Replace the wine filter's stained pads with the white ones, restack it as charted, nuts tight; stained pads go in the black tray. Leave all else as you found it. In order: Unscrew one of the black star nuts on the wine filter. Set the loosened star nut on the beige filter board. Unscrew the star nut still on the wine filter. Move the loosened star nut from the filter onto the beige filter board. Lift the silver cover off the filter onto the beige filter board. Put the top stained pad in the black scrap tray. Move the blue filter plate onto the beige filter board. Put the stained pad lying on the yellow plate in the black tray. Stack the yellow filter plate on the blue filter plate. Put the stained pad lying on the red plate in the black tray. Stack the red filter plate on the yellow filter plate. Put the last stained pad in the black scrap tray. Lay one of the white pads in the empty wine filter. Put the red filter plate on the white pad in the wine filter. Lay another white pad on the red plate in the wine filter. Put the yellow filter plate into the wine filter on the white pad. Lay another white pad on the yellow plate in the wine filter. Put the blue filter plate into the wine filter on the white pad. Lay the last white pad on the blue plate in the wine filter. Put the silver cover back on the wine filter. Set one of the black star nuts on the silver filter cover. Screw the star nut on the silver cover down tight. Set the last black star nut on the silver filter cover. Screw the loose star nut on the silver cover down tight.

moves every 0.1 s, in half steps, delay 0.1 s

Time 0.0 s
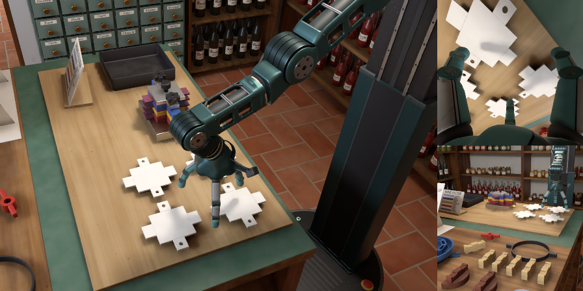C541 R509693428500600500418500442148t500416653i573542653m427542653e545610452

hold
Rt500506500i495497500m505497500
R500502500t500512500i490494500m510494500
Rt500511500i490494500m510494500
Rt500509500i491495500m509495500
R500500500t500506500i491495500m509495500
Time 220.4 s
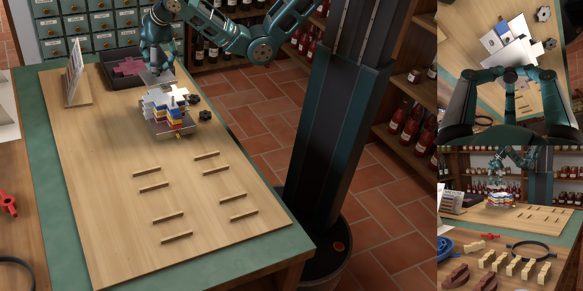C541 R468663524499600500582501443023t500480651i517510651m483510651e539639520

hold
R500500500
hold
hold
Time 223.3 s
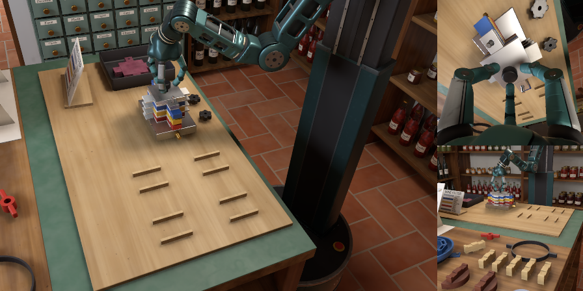C541 R472675523500600500580500440043t500470652i525515652m474515653e546643520

R500466500
R518468502500506500500
R542476504500514500500
R568500507500520500500
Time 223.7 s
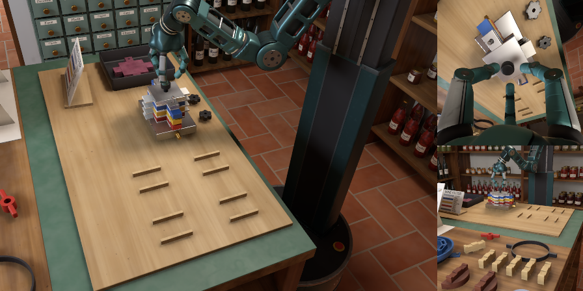C541 R474668524500600500578500438043t500470652i525515652m474515653e545642520

R588526510500526500500
R593550510501528499500
R586566509501526499500
R569580508501522499500
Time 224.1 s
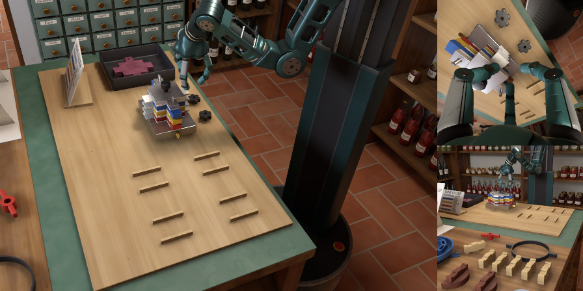C541 R492675525500600500565501424043t500470652i525515652m474515653e559648521

R552590505499516499500
R532584505499510499500
R516566502500506500500
R506540500
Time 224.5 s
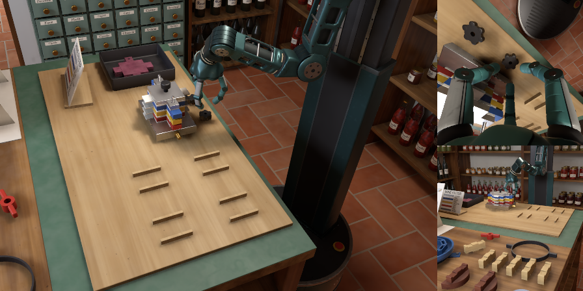C541 R502692527500600500557500418043t500470652i525515652m474515653e574652523

R501516499
hold
hold
R499518501
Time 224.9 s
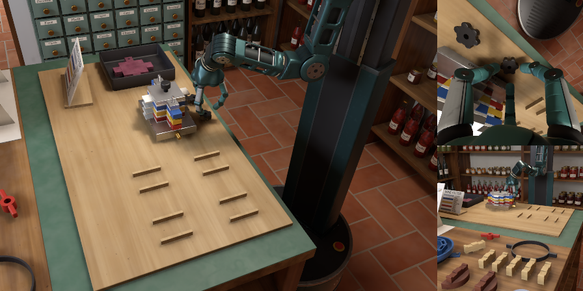C541 R503696527500600500556500417043t500470652i525515652m474515653e576652523

R497536503500498500500t500503500i498499500m503498500
R499542501t500508500i496498500m508495500
R500536500i496497500m505497500
R500522500t500505500i496497500m505497500
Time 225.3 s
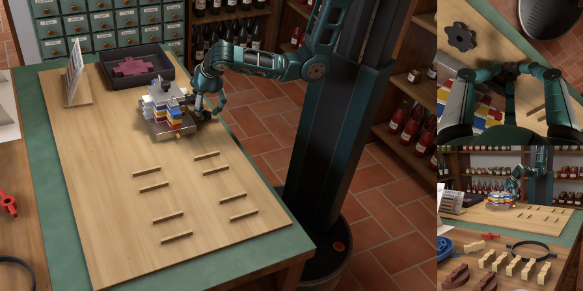C541 R502703527500600500557500418035t500475653i523513653m478513653e577652524

Rt500499500i496497500m501499500
Rt500503499i497498499m504498498
Rt500508497i491495496m511494495
R500500500t500514495i486492493m516490492
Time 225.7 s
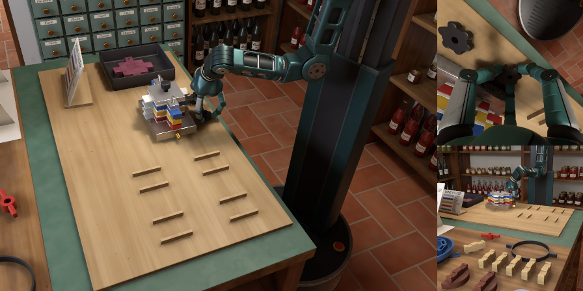C541 R502705527500600500557500418031t500476653i521512653m479512653e577652524

Rt500514494i484491492m517490491
hold
hold
R500478500
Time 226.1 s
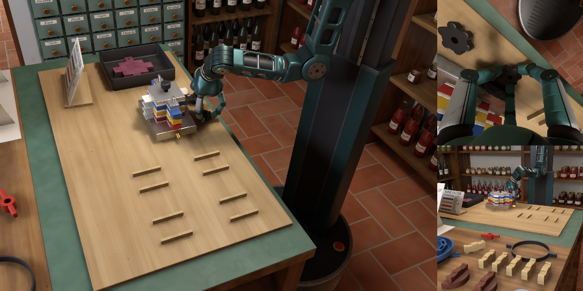C541 R502705527500600500557500418029t500478652i520512652m481511652e577652524

R499452499500498500500m516490492
R493426496500494500500
R487410490500488500500
R479406484500478500500
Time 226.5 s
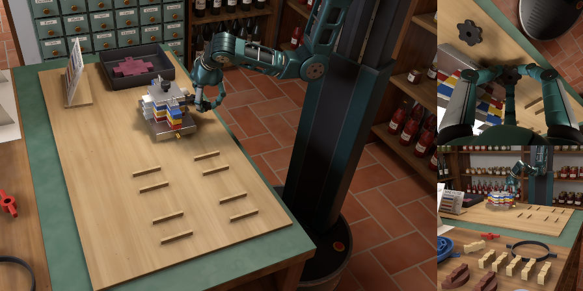C541 R502693526500600500559500420029t500478652i520512652m481511652e576652523

R472412480501470499500
R468426478500466497500
R466440477499466499500
R466452477500466500500
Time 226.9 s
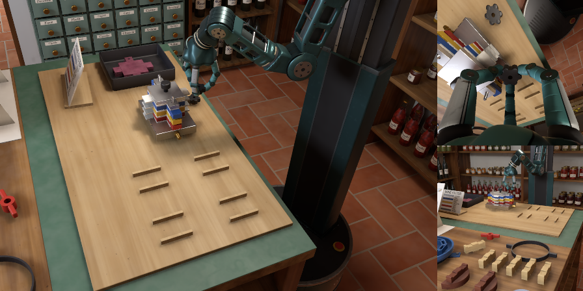C541 R496675522500600500576500435029t500478652i520512652m481511652e566650521

R468460475500466500500
R468470475500466500500
R468476475499464501500
R468482475499464501500
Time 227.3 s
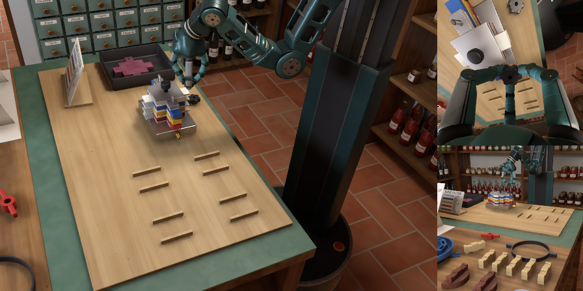C541 R488667517500600501590500456029t500478652i520512652m481511652e558648520

R466488477499466501500
R466496477500466500500m515490492
R469504477500468500500m515490492
R476520481499474501500m515489492
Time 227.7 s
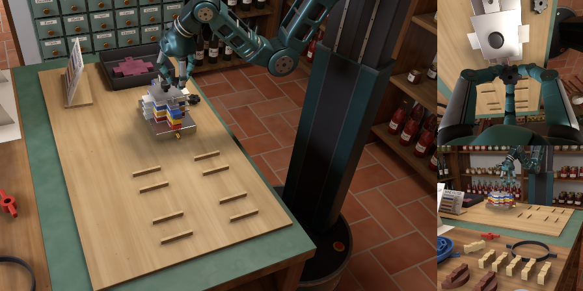C541 R481666512500600501598500481029t500478652i520512652m481511652e552646519

R483530488499482501500m515489492
R493522496m515489492
R499506499i486491492m515489492
Ri486491492m515489492
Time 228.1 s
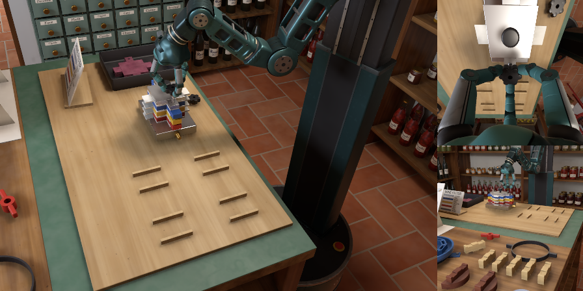C541 R478670509500600500600500492029t500478652i520512652m481511652e552646519

Ri486491492m515489492
R500500500i486491493m515489492
R500504500i486491493m515489492
R500508500i486491493m515489492
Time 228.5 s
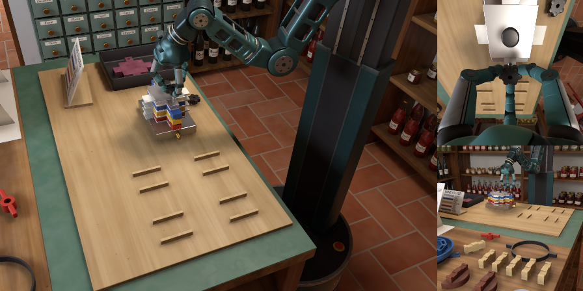C541 R478670509499600500600501492029t500478652i520511652m481511652e552646519

R501512499i486491493m515489492
R501512499i486491493m515489492
R500508500i486491493m515489492
Ri486491493m515489492
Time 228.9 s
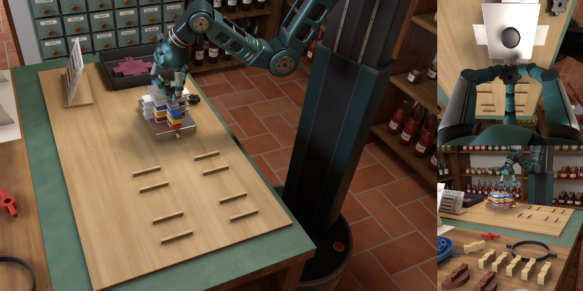C541 R478672509499600500600501492029t500478652i520511652m481511652e553646519

Ri486491493m515489492
Ri486491493m515489492
R501500499500498500500i486490493m515489492
R501506499500496500500i486490493m515489492
R500512500500494500500i486490493m515489492
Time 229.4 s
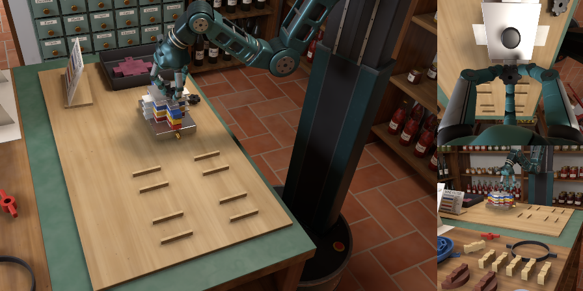C541 R478673509499600500600501493029t500478652i520511652m481511652e553646519

R500516500500494500500i486490493m515488492
R500514500500500500500i486490493m515488492
R500508500499534499500i486490493m514488492
R501502499500572497500i486490493m514488492
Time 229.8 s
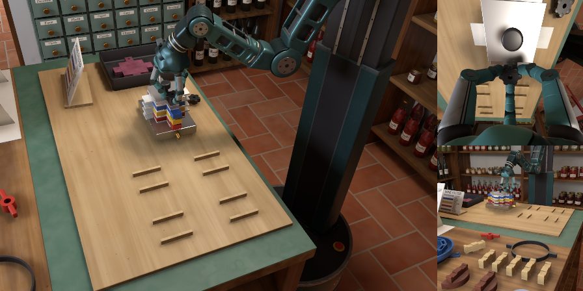C541 R478676509499600500600501492029t500478652i520511652m481511652e554647519

R501502499501590499500i486490493m514488492
R501502499500588500500t500510496i490493495m511491495
R501500499500556500500t500503499i496497499m504497499
R501502499501520499500t500499500i501500500m499500500
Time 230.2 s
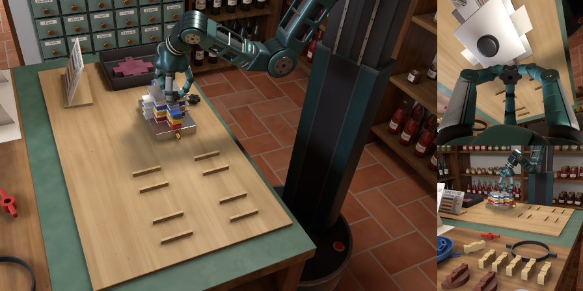C541 R478676509500600500577500437029t500478652i520512652m480511652e551645515

R501502499501504499500t500499500
Rt500498500i502501500m498501500
Rt500498500i502501500m498501500
Rt500494500i505503500m495503500
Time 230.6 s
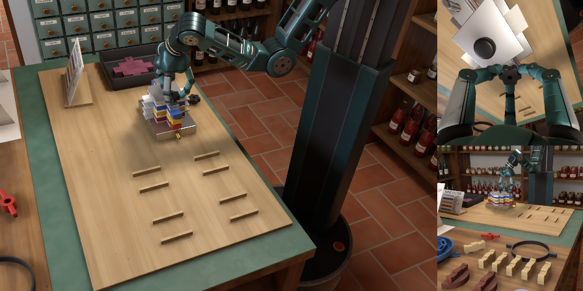C541 R478676509500600500575500433034t500475653i522513652m479512653e550644515

Rt500493500i505503500m494503500
Rt500495500
hold
R500498500
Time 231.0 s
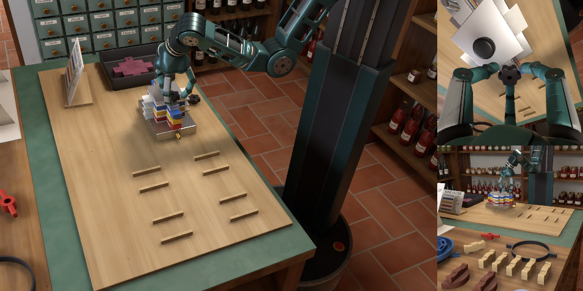C541 R478676509500600500575500434046t500468653i527515652m473516653e550644515

R510494496
R520490495500498500500
R528494503500490500500
R524498516500482500500t500502499
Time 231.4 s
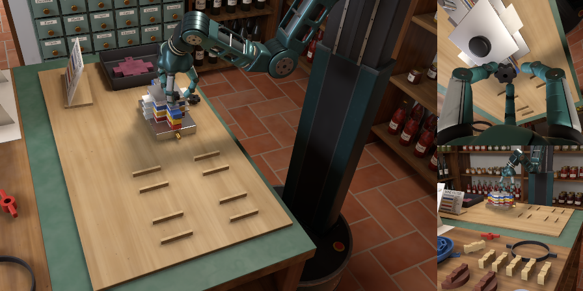C541 R481675508500600500576500435048t500466653i527516652m473516653e551645514

R493500521500478500500t500504499
R460500519500476500500t500504499
R450500512500476500500
R459500504500478500500t500501500m502499499
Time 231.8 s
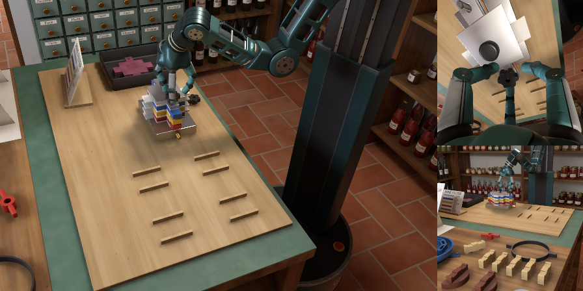C541 R478675512500600500586500449048t500469652i527516652m470517653e552645517

R485500479500478500500t500499500m504498499
R511500456500478500500m504497499
R525500454499476501500
R527500465499478501500m501500500
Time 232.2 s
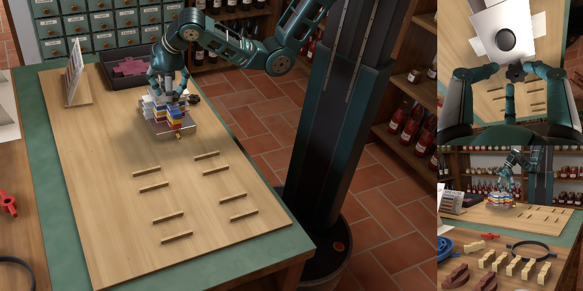C541 R476675507501600501593500464049t500469652i530518653m473516652e550644516

R527500499500488500500i496498499
R526500533500496500500i496498499
R522500546i498499500m499500500
R513502540t500504499
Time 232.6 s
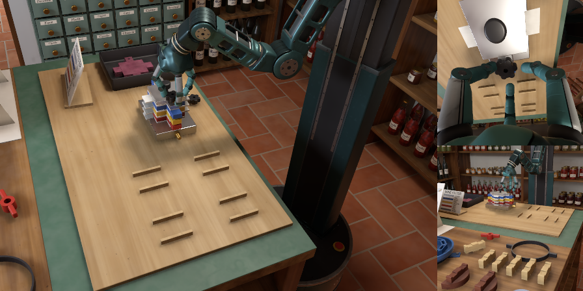C541 R481675508499600500596501472048t500464653i527516652m474515652e555647517

R488502522i501500500
R459500506t500505499
R451500498t500502500
R459500492t500500501
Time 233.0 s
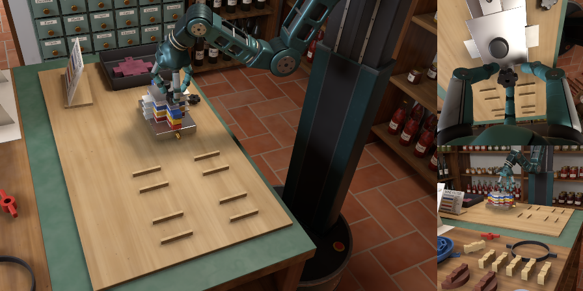C541 R477675512500600500596500472048t500470652i527516652m470518653e553646519

R488500476m504498499
R518500461t500499500m504498499
R530500459
R527500468i497498500m501500500
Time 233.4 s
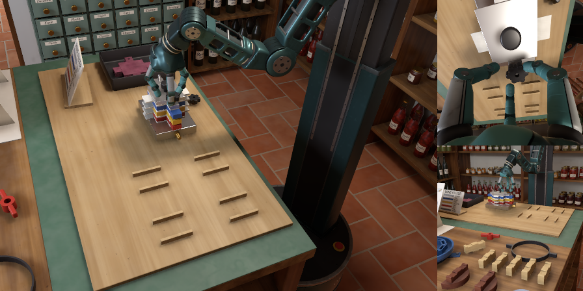C541 R476675507500600501596500472049t500469653i531518653m473516652e551645517

R525500500i495497499
R525500534
R522502546i498499500
R516502540
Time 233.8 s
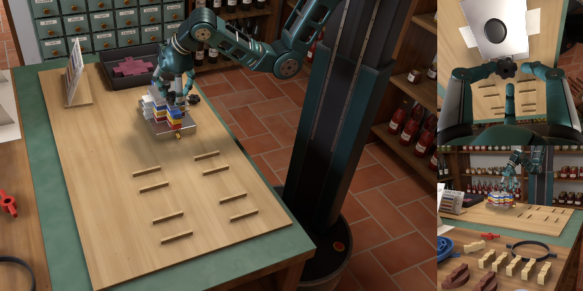C541 R481675508499600500596501472048t500465653i526515652m473515652e555647517

R488502522t500505499i501500500
R457500505
R451500495
R459500492t500499500
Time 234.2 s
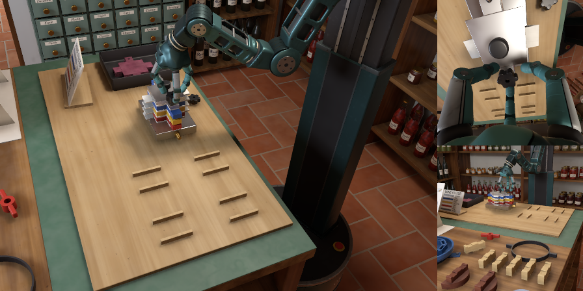C541 R477675512500600500596500472048t500469652i527515652m470517653e553646519

R488500479t500499500
R516500462m504498499
R529498458m501499499
R529500467i497498500m501500500
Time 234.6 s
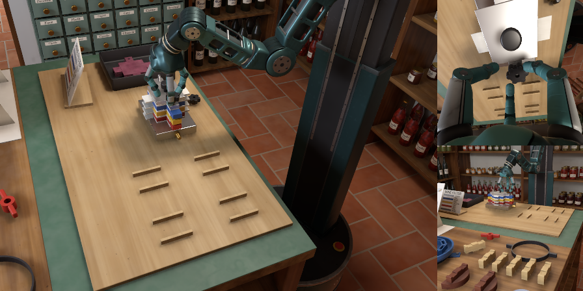C541 R476675507500600501596500472049t500468652i531518653m473515652e551645517

R527500499i495497499m499500500
R526502533
R522502546
R516502540i501500500
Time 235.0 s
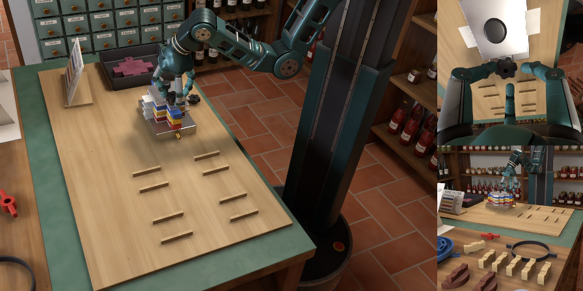C541 R481675508499600500596501472048t500465653i527515652m473516652e555647517

R488500522t500505499
R457500505t500505499
R449500496t500502500
R459500492
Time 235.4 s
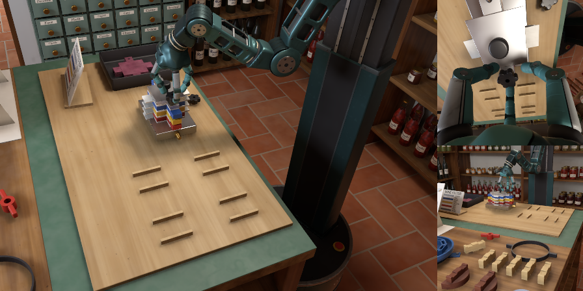C541 R477675512500600500596500472048t500470652i527516652m470518653e553646519

R488500479t500499500m504498499
R518500461t500499500m504498499
R529500458m502499500
R527500468
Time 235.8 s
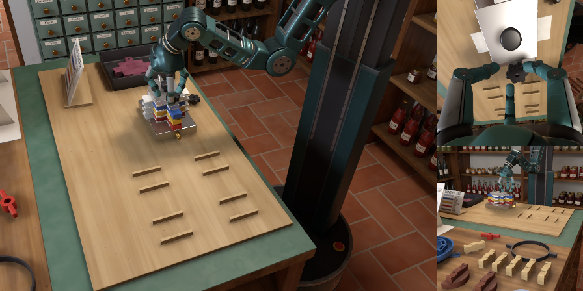C541 R476675507500600501596500472049t500469652i531518653m473516652e551645517

R527500499i495497499m500500501
R526502533i495497499
R522502546i498499500
R516502540
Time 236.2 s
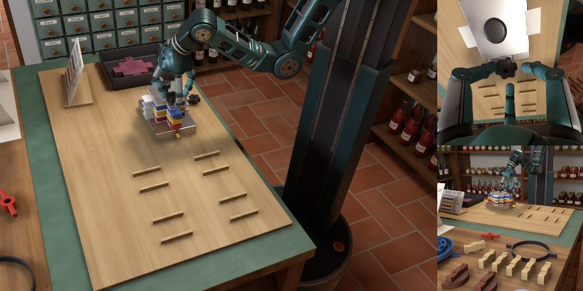C541 R481675508499600500596501472048t500465653i526515652m473515653e555647517

R488502522t500505499
R459500506t500505499i501500500
R451498495t500502500
R459500492t500499500m502499499
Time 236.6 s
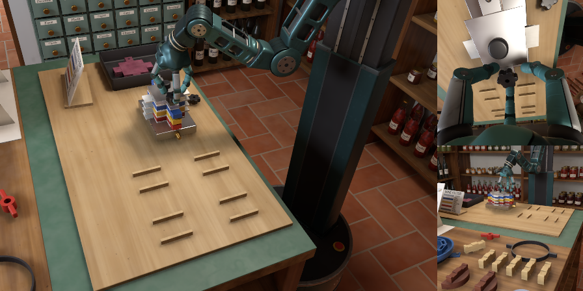C541 R478675512500600500596500472048t500470652i527515652m470517654e553646519

R488502479t500499500m504498498
R516500462m504498498
R529498458m502499499
R529500467
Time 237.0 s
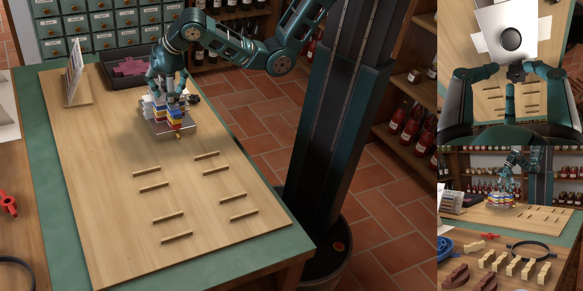C541 R476675507500600501596500472049t500469652i531518653m473515652e551645517

R527500499i495497499m499500501
R525500534i495497499
R522502546i498499499
R516502540i501500500
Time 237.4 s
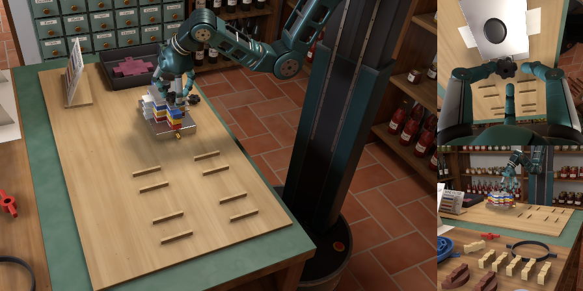C541 R481675508499600500596501472048t500465653i526515652m473516653e555647517

R488502522t500505499
R457500505
R451500495
R461500494t500499500
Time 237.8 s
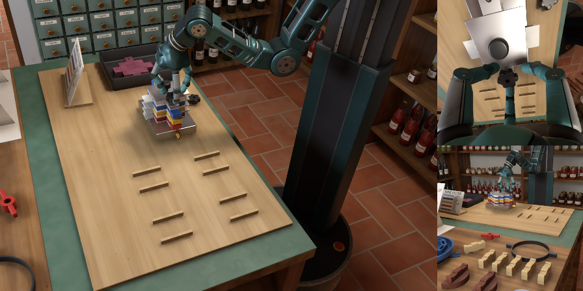C541 R477675512500600500596500472048t500469652i527516652m470518654e553646519

R489500480t500499500m504498498
R519500468m504497498
R524498474m502499499
hold
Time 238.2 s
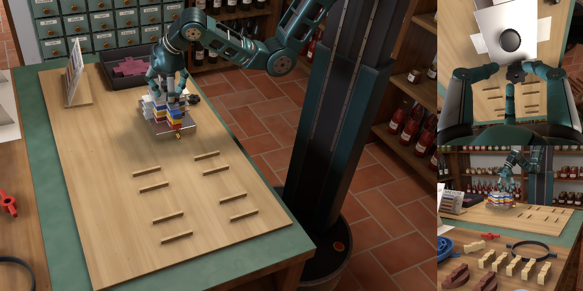C541 R476676508500600501596500472048t500469652i529517653m473515652e551645517

Ri497498499
hold
Ri496498499
R499500496i495497499
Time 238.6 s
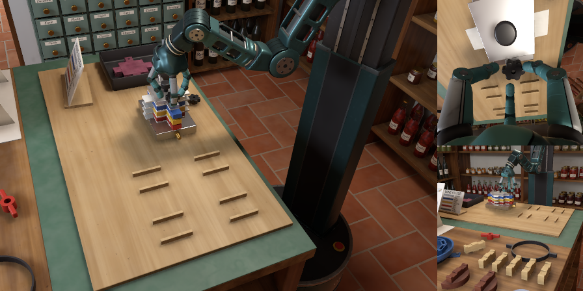C541 R477675507500600501596500471048t500469652i530517653m473515652e552645517

R505500485
R512500478i494497499m499500501
R521502502
R526502533i495497499
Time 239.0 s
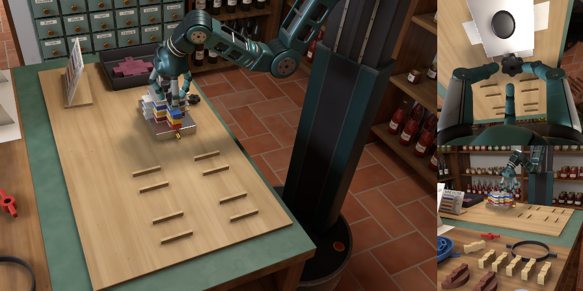C541 R479675504500600500596500472047t500469652i528516653m473516652e553646516

R523500544i499499500
R516500537i502501501
R488502522t500505499
R457500505t500505499i502501500
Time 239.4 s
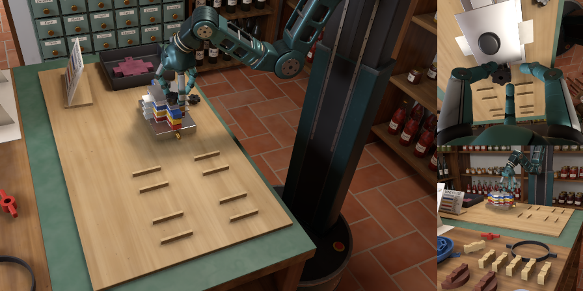C541 R482676512500600500596500472047t500466653i525515653m473516653e557648519

R449500496t500502500
R459500492
R489500477t500499500m504498498
R518500461t500499500m504498498
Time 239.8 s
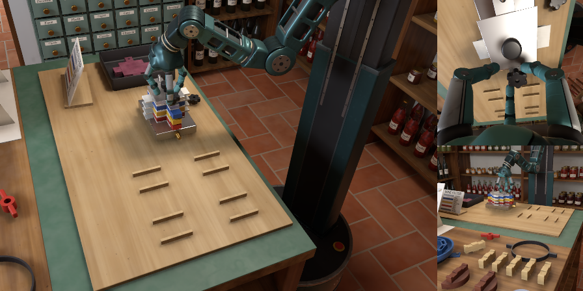C541 R474676511500600500596500471047t500470652i527515652m471517653e550645518

R530498459m502499499
R527500468
R525500500i496497499m500500501
R526502533i496497499
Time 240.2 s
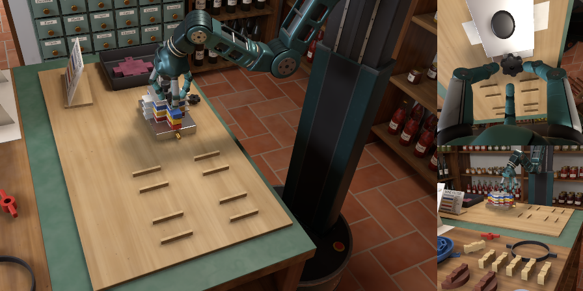C541 R479676504500600500596500472047t500469652i529517653m473515652e553646516

R522502546
R515502538i499500500
R488502522t500505499i501500500
R459500506
